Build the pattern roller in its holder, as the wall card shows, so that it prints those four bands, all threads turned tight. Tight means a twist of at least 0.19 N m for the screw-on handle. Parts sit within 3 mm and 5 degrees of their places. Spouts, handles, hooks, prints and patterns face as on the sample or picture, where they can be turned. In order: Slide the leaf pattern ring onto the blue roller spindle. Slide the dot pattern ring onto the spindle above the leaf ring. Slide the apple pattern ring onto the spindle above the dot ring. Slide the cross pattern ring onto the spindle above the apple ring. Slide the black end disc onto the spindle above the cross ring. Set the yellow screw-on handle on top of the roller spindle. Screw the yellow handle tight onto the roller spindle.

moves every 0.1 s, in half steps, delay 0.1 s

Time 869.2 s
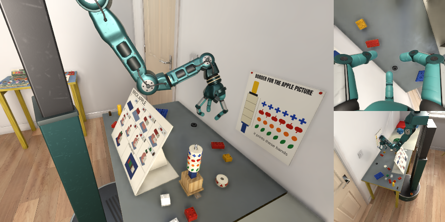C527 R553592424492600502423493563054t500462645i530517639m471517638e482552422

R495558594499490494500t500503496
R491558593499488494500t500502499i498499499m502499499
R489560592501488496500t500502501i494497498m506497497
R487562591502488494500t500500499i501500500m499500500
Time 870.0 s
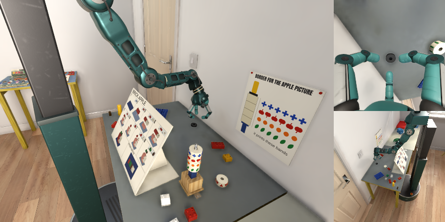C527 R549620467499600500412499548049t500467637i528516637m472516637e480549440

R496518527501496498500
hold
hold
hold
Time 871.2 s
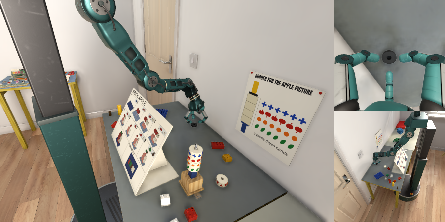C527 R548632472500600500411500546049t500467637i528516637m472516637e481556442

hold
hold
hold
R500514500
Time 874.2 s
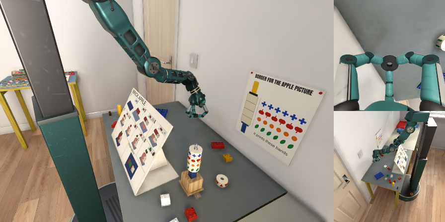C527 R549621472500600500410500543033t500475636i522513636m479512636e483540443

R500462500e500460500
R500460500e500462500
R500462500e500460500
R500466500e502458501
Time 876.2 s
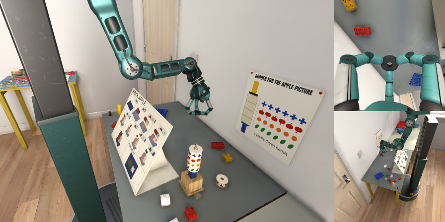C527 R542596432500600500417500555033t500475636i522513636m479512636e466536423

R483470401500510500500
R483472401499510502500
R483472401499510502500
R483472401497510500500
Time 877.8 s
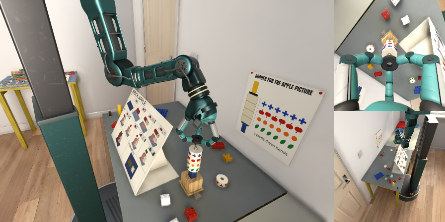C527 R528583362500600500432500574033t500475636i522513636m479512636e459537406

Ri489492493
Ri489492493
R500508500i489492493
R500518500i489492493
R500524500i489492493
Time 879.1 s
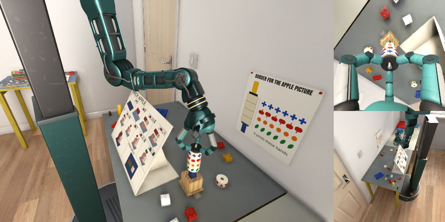C527 R528592362500600500433500574033t500475636i522513636m479512636e458538406

Ri489492493
Ri489492493
R500502500500498500500t500504498i494496497m505497498
R500502500500496500500t500500501i499500500m501500500
R500502500502494501500t500499500i501500500m499500500
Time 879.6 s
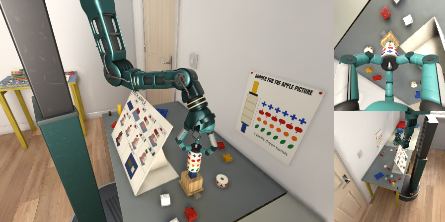C527 R528592362500600499431501573034t500475636i522513636m479512636e458538406

R500502500502492501500t500498500i501501500m499501500
R500502500500492500500t500497500i502501500m498501500
R500502500500492500500t500497500i502501500m498501500
R500488500500494500500t500496500i504502500m496502500
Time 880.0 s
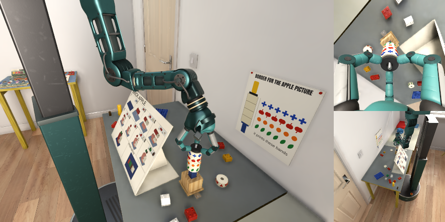C527 R528592362500600500427500569038t500472636i524514636m477513636e458538406

R500466500t500496500i504502500m496503500
R498438506500498500500i502501500m497502500
R494416516
R484418538499496502500
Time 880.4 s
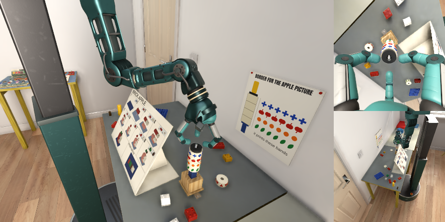C527 R528582363500600500426500567046t500469636i527516636m473515636e458538406

R470440568499492502500t500500501i500500501
R459462588497488503500m500500501
R454476597499484504500
R451486597499482504500
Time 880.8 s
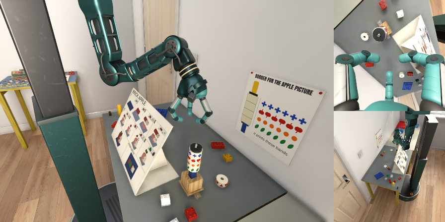C527 R521570378499600497421501562047t500468637i527516637m473516636e453539410

R450492596499482504500
R450496596501480506500
R448498595501478506500
R448498595501480506500
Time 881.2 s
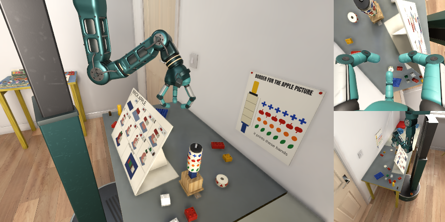C527 R508568401496600496412499548046t500468637i527516637m473516637e436539415

R448498597501480506500
R447500596501478506500
R445500595501478506500
R444500594502478504500
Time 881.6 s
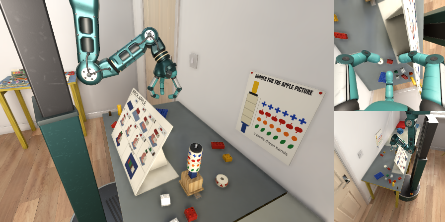C527 R498567420494600494406496535046t500468637i527516637m473516637e429538411

R441502591502478504500
R436504587503476505500
R432504586505474504500
R425506581506474502500
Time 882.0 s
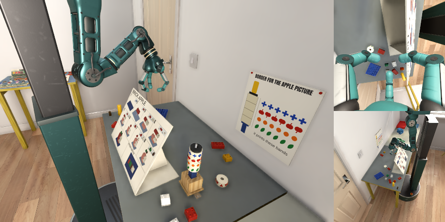C527 R484567439493600493402494518046t500468637i527516637m473516637e430538403

R421508574506474502500
R417514572507474501500
R419520570508472499500
R419526570507472501500
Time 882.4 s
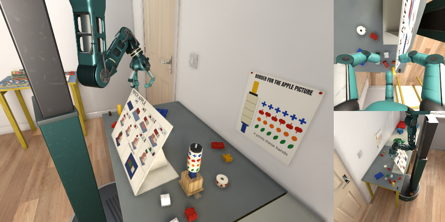C527 R465570457495600496400495495046t500468637i527516637m473516637e440538398

R423534571506474499500
R426542574506476499500
R432548576504476501500
R436552577503476500500
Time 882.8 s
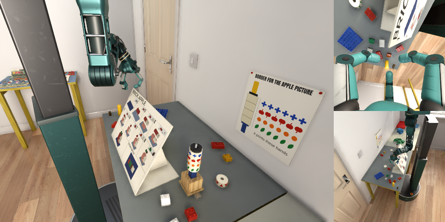C527 R449579472497600499403496476046t500468637i527516637m473516637e444539406

R439554577503476497500
R440556575504476498500
R442558574503476500500
R444562571503478500500
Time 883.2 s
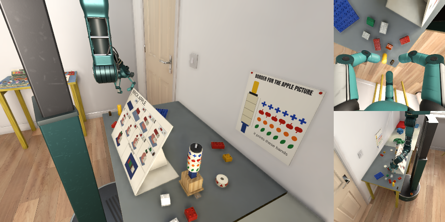C527 R437589486499600499408499461046t500468637i527516637m473516637e442540416

R447566568503478500500
R453574563501480498500
R462582552501484498500
R474578535502490501500
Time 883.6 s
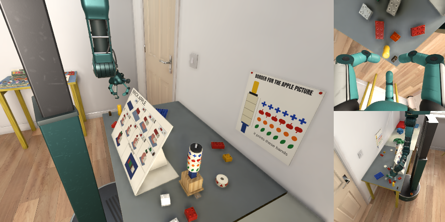C527 R425607502501600499416500446046t500468637i527516637m473516637e435537433

R487566515502496501500
R497542503
R501518498
hold
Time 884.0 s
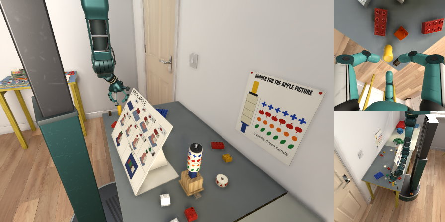C527 R424617504500600500417500444046t500468637i527516637m473516637e433536437

R501500498
hold
R502506501t500504500i495497500m505497500
R503518505
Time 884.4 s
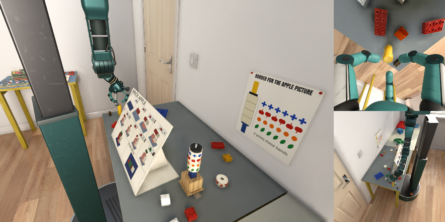C527 R424617504500600500417500444045t500469637i526515637m474515637e433536437

R504530508t500505500
R502540504t500505500i495497500m505497500
R502542501i495497500m505497500
R500536500t500503500m505497500
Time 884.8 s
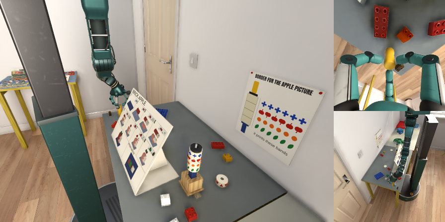C527 R424626505500600500417500444031t500475637i520512637m480512637e431534442

R500522500t500503500i495497500m505497500
R500508500t500504500i495497500m505497500
Rt500504500i499500500m501500500
Rt500504499
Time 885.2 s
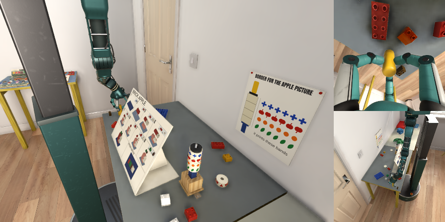C527 R424628505500600500417500444023t500479637i517510637m484510638e430533445

Rt500502498i495497497m505497497
R500502500t500505496i489493493m511494493
Rt500509493i483491488m516491488
Rt500510493i484491488m516491488
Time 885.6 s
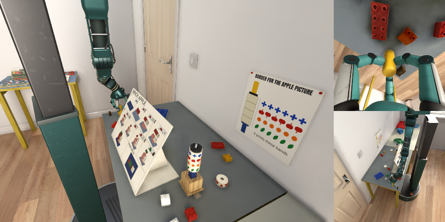C527 R424629505500600500417500444021t500480636i516509636m485509636e430533445

R500486500
R499464502
R508440496
R523418488500502500500
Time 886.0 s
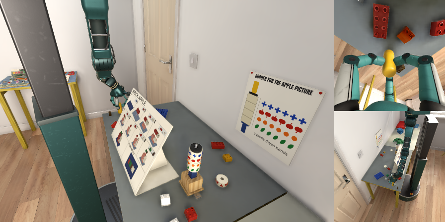C527 R425621505500600500417500444020t500481635i516509636m485509636e433535439

R546416476500506500500
R570432465499510502500
R587450458499514502500
R592462454498514499500
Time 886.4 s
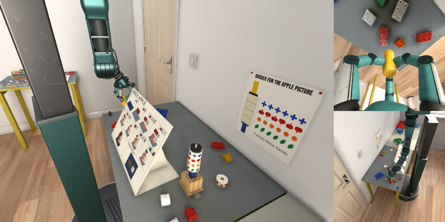C527 R439606498499600500413499451020t500481635i516509636m485509636e440539426

R595468454498514499500
R595472454498516499500
R593474450498516499500
R593474447498514499500
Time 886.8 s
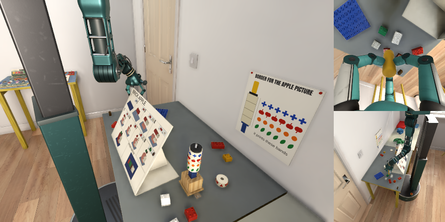C527 R460599487499600499408499461020t500481635i516509636m485509636e443540415

R591476446500516500500
R590476444500516497500
R586476439500516497500
R585476435500516497500
